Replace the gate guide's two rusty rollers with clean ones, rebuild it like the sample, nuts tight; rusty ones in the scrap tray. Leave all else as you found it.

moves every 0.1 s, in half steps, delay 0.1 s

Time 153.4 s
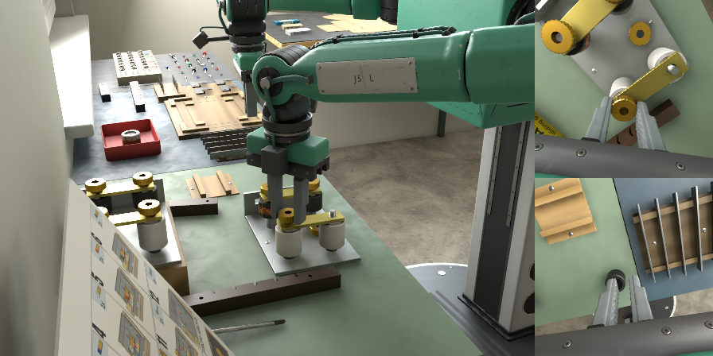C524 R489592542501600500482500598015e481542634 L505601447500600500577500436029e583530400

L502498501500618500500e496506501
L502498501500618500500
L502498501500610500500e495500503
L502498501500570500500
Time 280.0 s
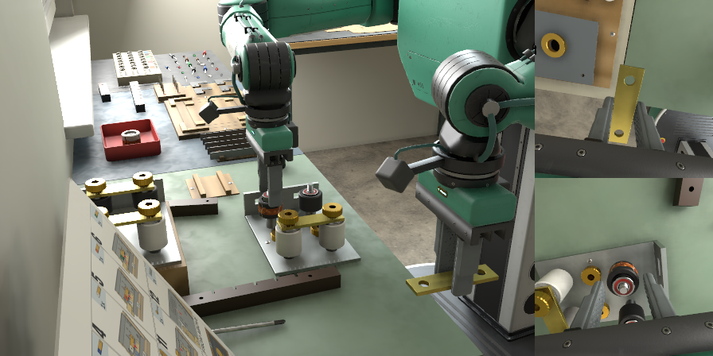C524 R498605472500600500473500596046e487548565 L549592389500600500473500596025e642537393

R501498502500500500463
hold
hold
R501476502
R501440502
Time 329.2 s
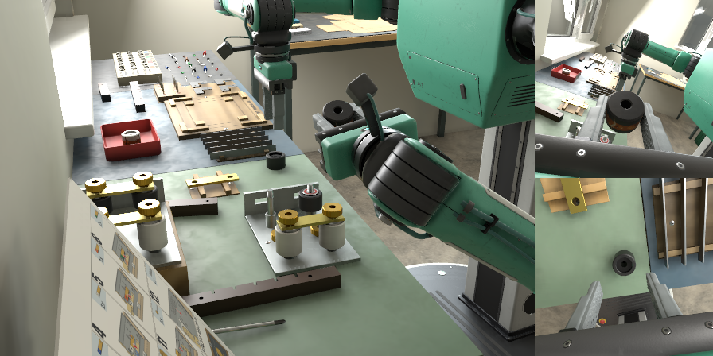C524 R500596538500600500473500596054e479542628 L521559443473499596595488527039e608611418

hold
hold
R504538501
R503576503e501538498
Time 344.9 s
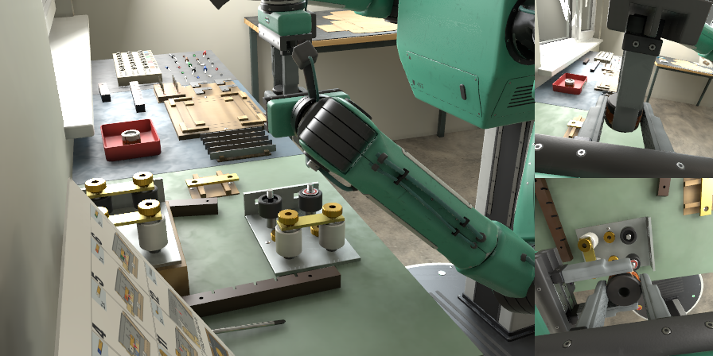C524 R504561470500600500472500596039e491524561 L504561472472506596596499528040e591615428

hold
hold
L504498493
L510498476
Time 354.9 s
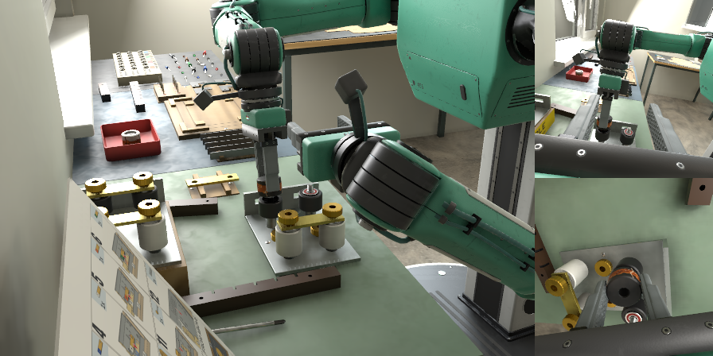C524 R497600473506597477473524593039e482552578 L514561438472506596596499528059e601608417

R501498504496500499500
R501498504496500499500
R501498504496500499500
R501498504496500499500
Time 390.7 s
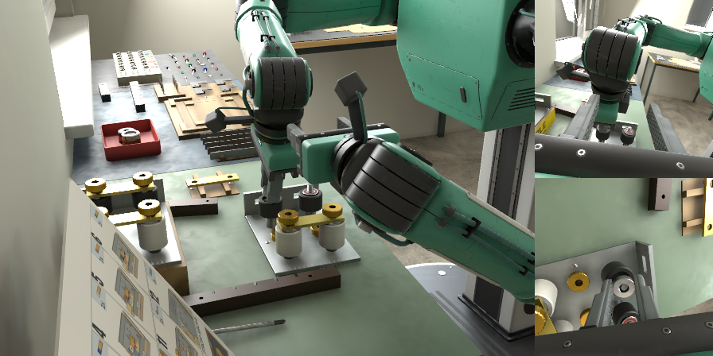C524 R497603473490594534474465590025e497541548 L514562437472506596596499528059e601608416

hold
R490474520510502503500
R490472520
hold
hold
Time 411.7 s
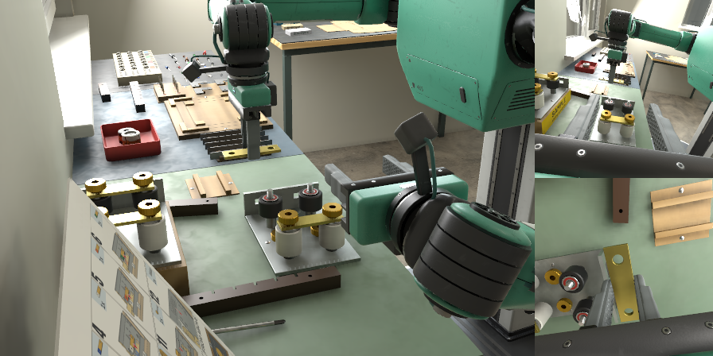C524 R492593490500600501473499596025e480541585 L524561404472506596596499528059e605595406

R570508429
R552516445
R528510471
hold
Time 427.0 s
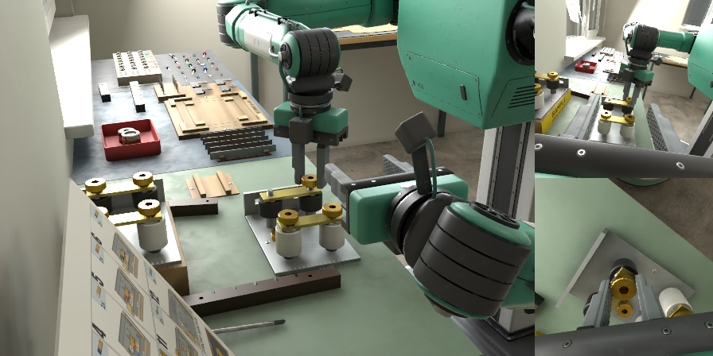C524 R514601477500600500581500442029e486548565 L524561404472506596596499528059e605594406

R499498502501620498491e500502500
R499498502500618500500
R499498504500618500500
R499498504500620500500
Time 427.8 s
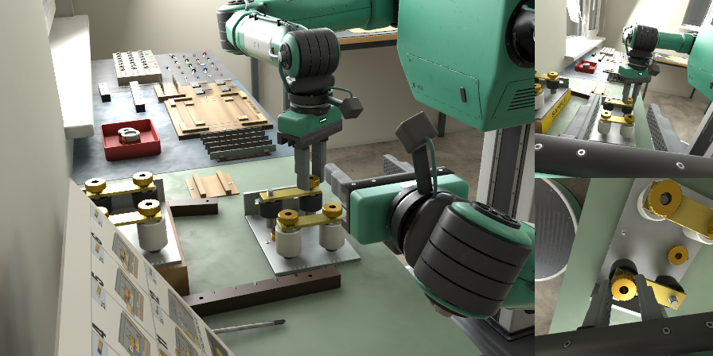C524 R514601477500600499425500433029e486551566 L524561404472506596596499528059e605595406

R499498504501618498500
R499498504502616499500e501504498
R499498504502618499500
R501498504501620498500
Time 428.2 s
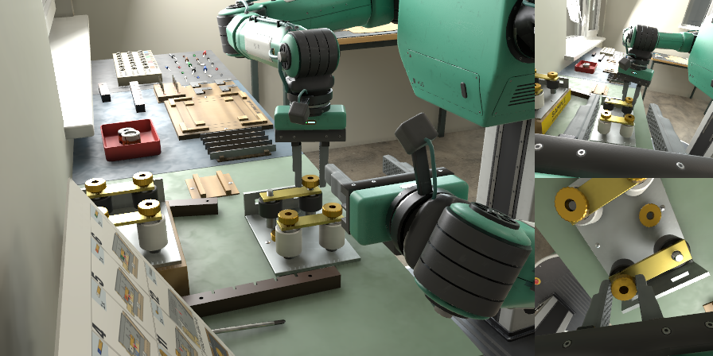C524 R514601477500600499401500517029e487552566 L524562404472506596596499528059e605594406

R501498504501620498500
R501498504501618498500e503510497
R501498504501618498500
R501498504500618500500
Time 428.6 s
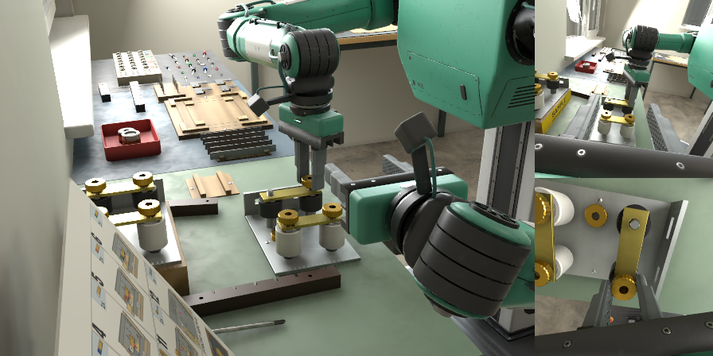C524 R514601477500600500452500588029e487555565 L524561404472506596596499528059e605594406

R501498504501618498500e501508498
R501498504501620498500
R499498504500618500500
R501498504500610500500
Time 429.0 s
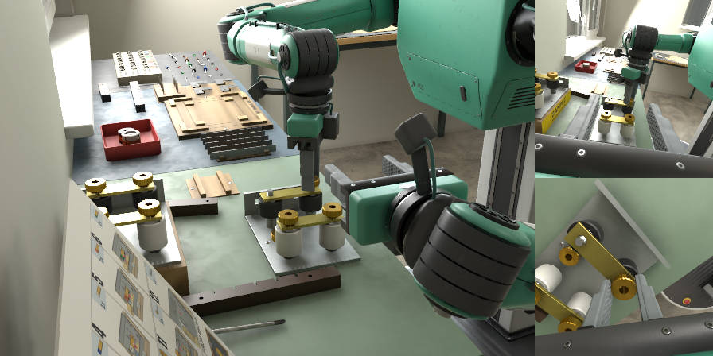C524 R514601477500600500539500592028e487557565 L524562404472506596596499528059e605595406

R501496502500570500500
hold
R499496502500504500500
hold
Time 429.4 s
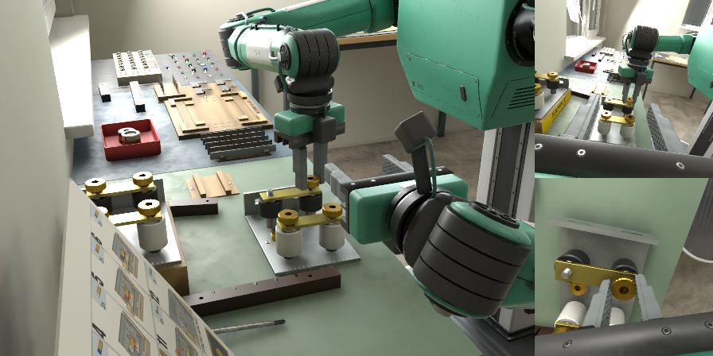C524 R514601477500600500580500560028e487559565 L524561404472506596596499528059e605595406

R499496502500492500512
R501496502500450500500
R501498502500406500500e498484501
R501500502499384502500
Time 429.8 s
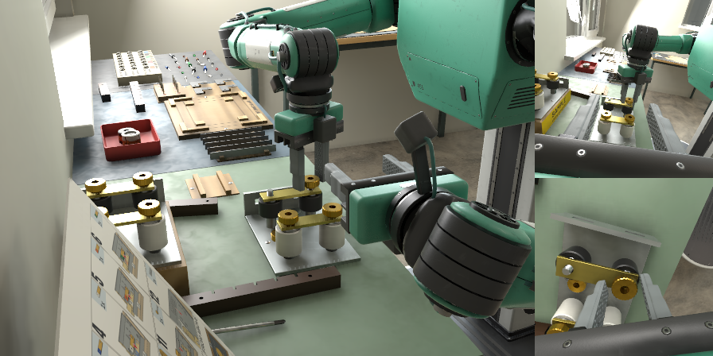C524 R514601477500600500570500572040e487559565 L524561404472506596596499528059e605595406

R501498502499382502500
R501498502500382500500
R501498502500382500500e501490498
R501498502499382502500
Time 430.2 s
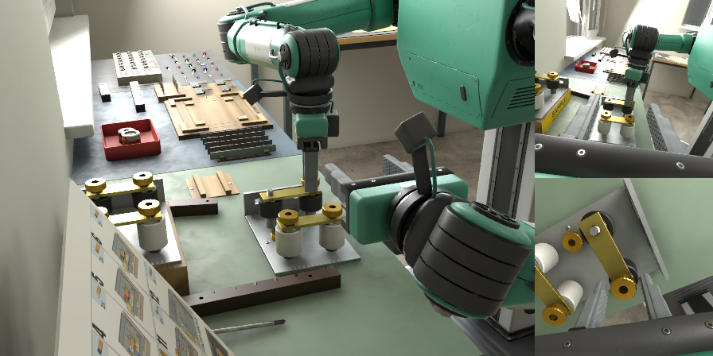C524 R514601477500600500489500599040e487556565 L524561404472506596596499528059e605595406

R501498502498382501500
R501498502498382499500e498488501
R499498502500382500500
R501498502499382502500
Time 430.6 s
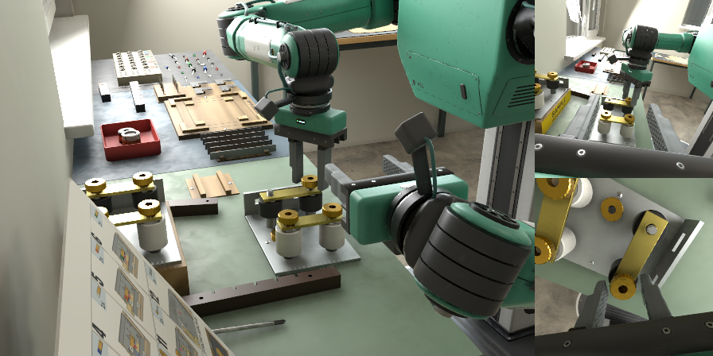C524 R514601477500600499415501553040e486553566 L524562404472506596596499528059e605594406

R501498502499382502500
R501498502499382502500e501490496
R502498501499382502500
R502496501499382502500
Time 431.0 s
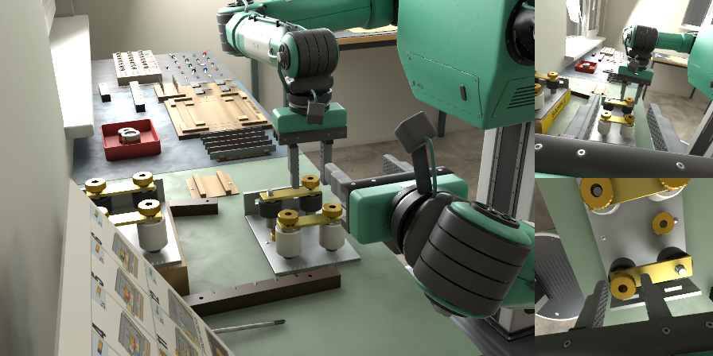C524 R514601477500600500406500467040e486552566 L524561404472506596596499528059e605594406

R501498502500382500500
R501498504500380500500e501494498
R501498502498380501500
R501498502498382501500
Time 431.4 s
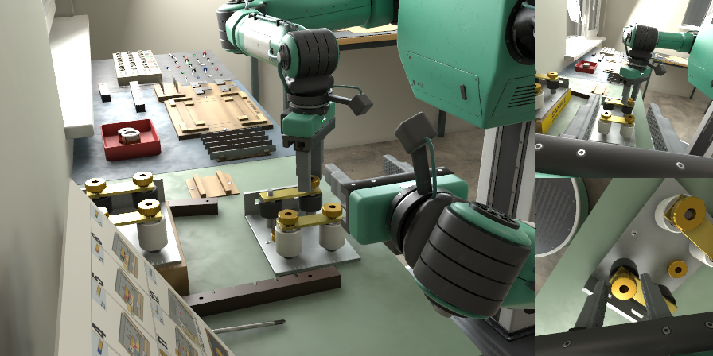C524 R514601477500600500467500406040e486550566 L524561404472506596596499528059e605594406

R501500502499384502500e501496496
R499498502499382502500
R501498502500382500500
R501496502500382500500e500492500
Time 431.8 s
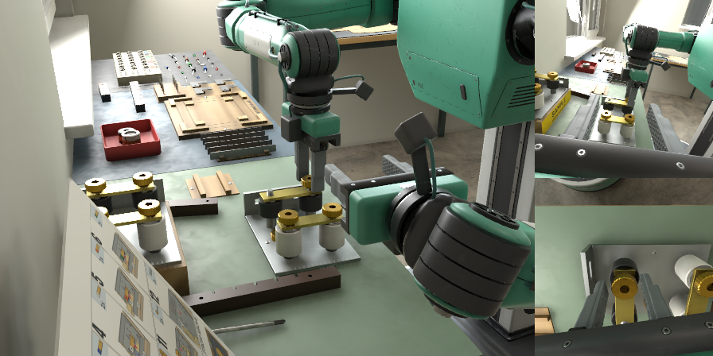C524 R514601477500600500553500415040e486549566 L524561404472506596596499528059e605594406

R501498502498392501500
R501498502498432501500
R501498502500476500500
hold
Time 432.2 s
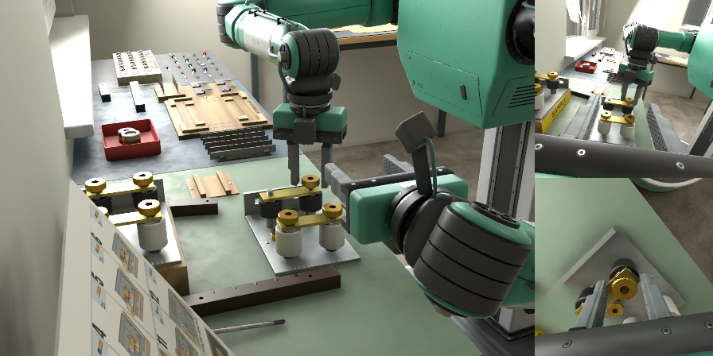C524 R514601477500600500596500473040e486548566 L524561404472506596596499528059e605594406

hold
R501498502500550500481
R501498502500600500500
R501500502500618500500e500500500
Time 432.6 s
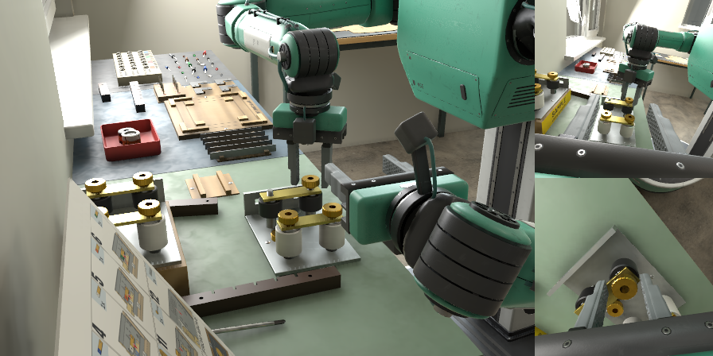C524 R514601477500600500592500461032e486548566 L524561404472506596596499528059e605594406

R499500502500616500500
R499500502501618498500
R499500502501618498492
R499500504500618500500
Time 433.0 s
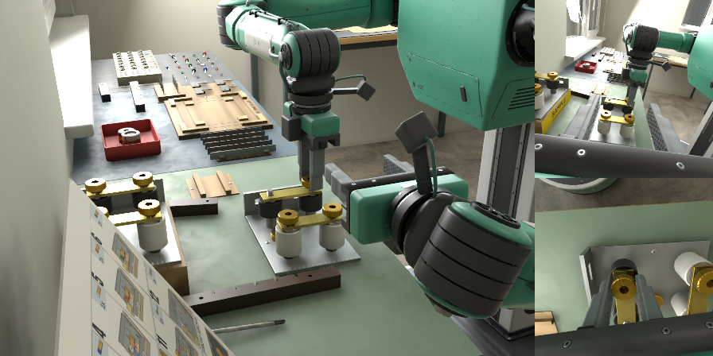C524 R515601477500600500528500404028e486549566 L524561404472506596596499528059e605595406

R499500504500618500500e500502500
R499500504501620498500
R499500504501620498500
R499500504501618498500
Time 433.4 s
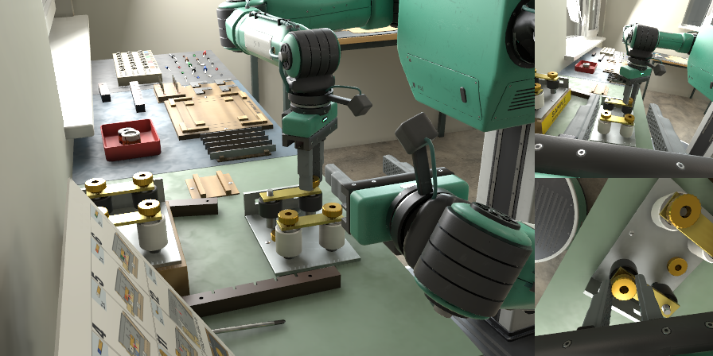C524 R514601477500600499442500419028e486550566 L524561404472506596596499528059e605595406

R499500504502618499500
R499500504502618499500e503506497
R499498504501618498500
R501498504501618498500
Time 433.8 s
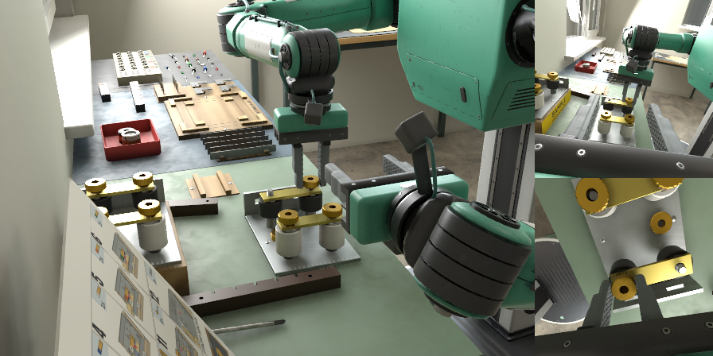C524 R514601477500600500400500506028e487552565 L524561404472506596596499528059e605594406

R501498504501618498500e502512499
R501498504501618498500
R501498504501620498500e500508500
R501498504499620498500
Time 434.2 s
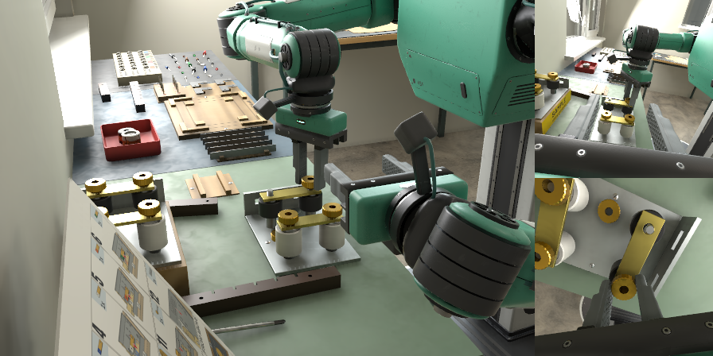C524 R514601477499600500433500575028e487554565 L524561404472506596596499528059e605594406

R501498504499618498500
R501498504499618498500
R501498504501616498500e502510501
R501498504501618498500
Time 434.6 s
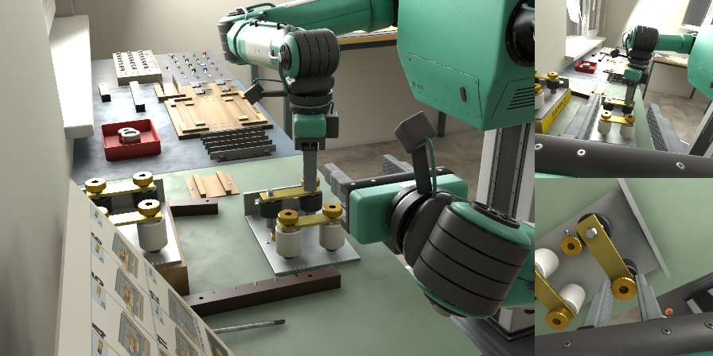C524 R514602477500600500518500598028e487557565 L524561404472506596596499528059e605595406

R501498502500612500500
R501498502500568500500
hold
R501498502500504500500
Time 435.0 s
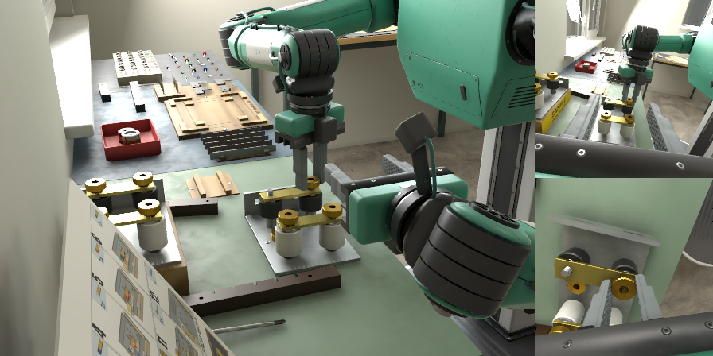C524 R514602477500600500579500561028e488559565 L524561404472506596596499528059e605594406

hold
hold
R501498502500450500512
R501498502500400500500e498484501
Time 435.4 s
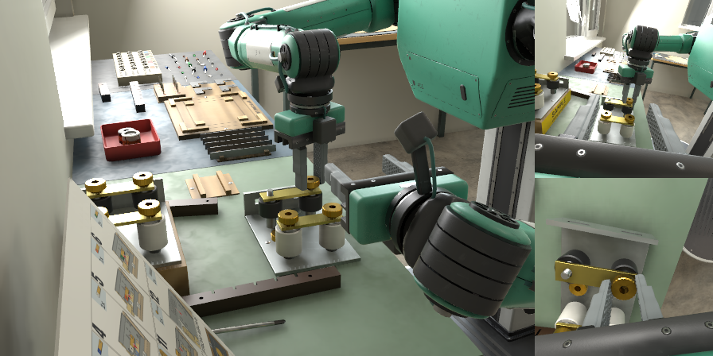C524 R514602477500600500577500563028e487559565 L524561404472506596596499528059e605594406

R501498502500382500500
R499498502498382499500
R499498502498380499500
R501498502499382502500e498484501
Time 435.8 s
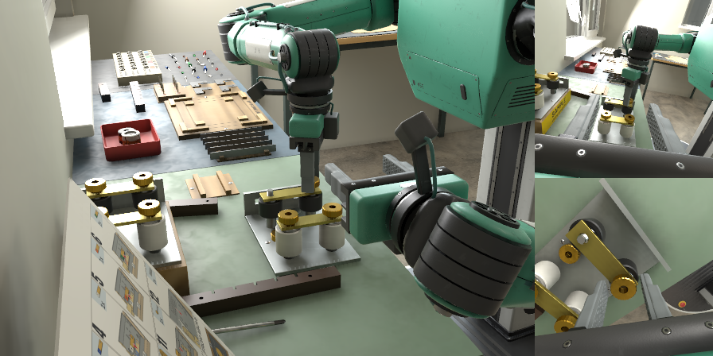C524 R514602477500600500512500599040e487556565 L524561404472506596596499528059e605594406

R501498502499382502500
R501498502499380502500
R501498502499382502500
R501498502500382500500e501492498
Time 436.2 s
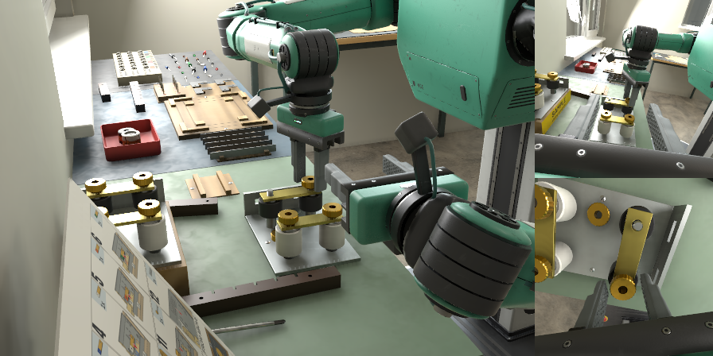C524 R514602477500600500429500571040e487554566 L524561404472506596596499528059e605595406

R501498502500382500500
R501498502499382502500
R501498502498382501500e501494496
R502498501498382499500
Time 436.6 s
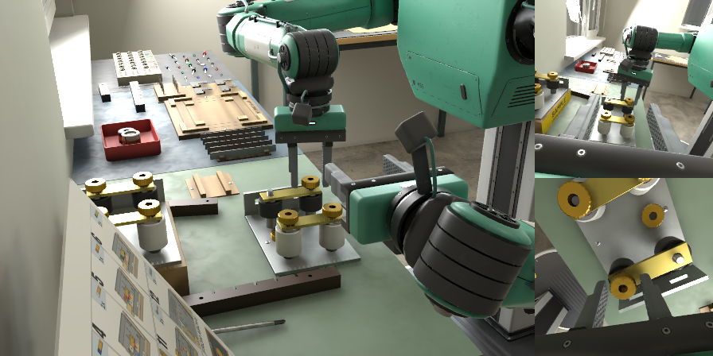C524 R514602477500600500401500489040e486552566 L524561404472506596596499528059e605594406

R501498502499382502500
R501498502499380502500e502492494
R501498502499382502500
R499498502499382502500
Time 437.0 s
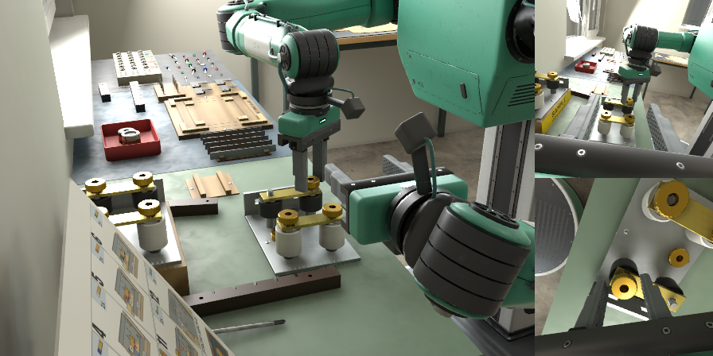C524 R514602477500600500447500415040e486551566 L524561404472506596596499528059e605594406

R499498502499382502500e501496496
R501498502500382500500
R503498503498382499500e501496498
R501498502498382499500
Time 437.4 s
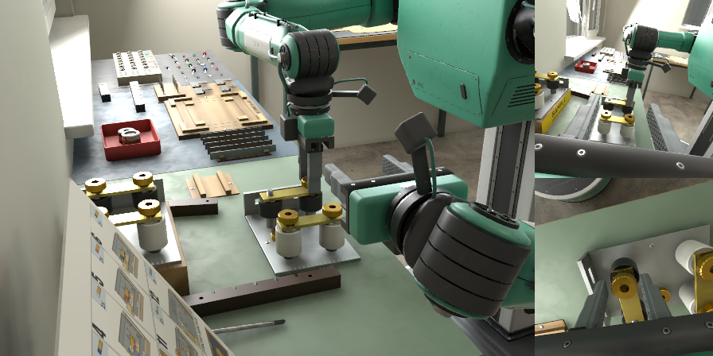C524 R514602477500600500533500406040e486550565 L524561404472506596596499528059e605594406

R501498502498382501500
R501498502499390502500
R499498502499430502500e502496494
hold
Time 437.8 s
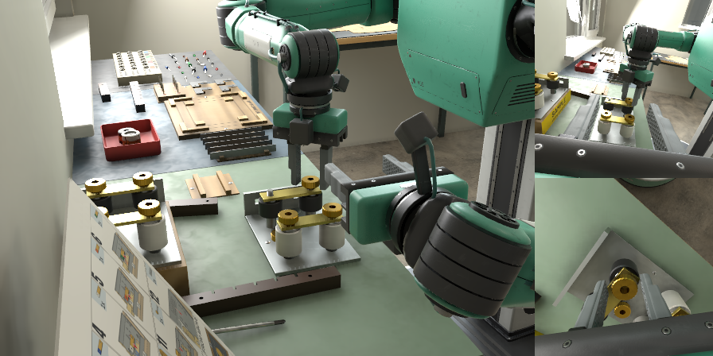C524 R514602477500600500594500465040e486549566 L524561404472506596596499528059e605594406

R501498502
hold
R501498502500508500481
R501498502501550498500
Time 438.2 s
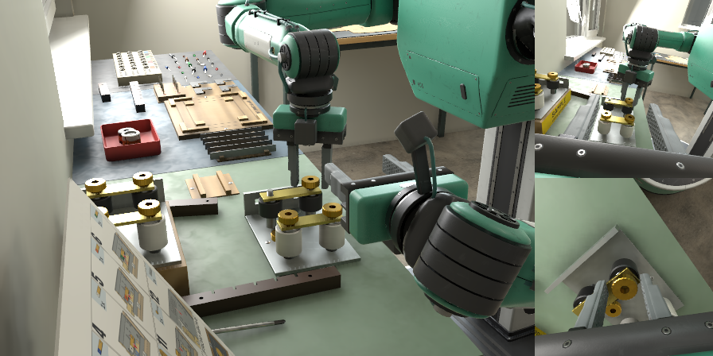C524 R514602477500600500597500474040e486548566 L524561404472506596596499528059e605594406

R501498502501594498500e500500500
R499498502500614500500
R499498502500620500500
R499498504501620498492
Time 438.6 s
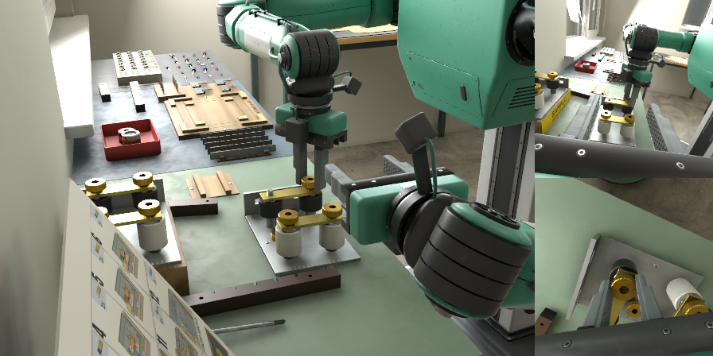C524 R514602477500600500567500426028e486548566 L524561404472506596596499528059e605595406

R499498504501618498500
R499498504500620500500e500500500
R499498504500618500500
R499498504501618498500
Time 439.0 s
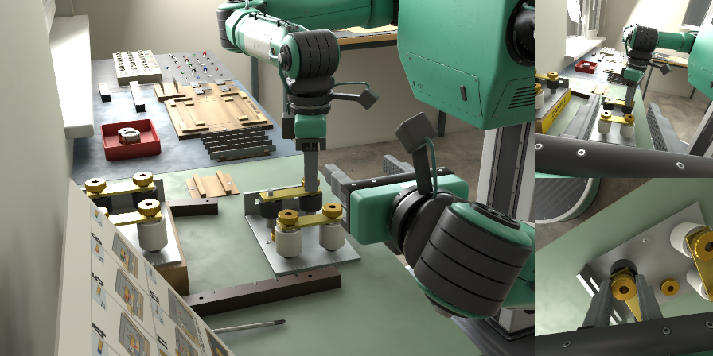C524 R514602477500600500483500401028e486550566 L524561404472506596596499528059e605595406

R499498504501618498500
R499498504501618498500
R499498504502618499500e504506495
R498498506502618499500
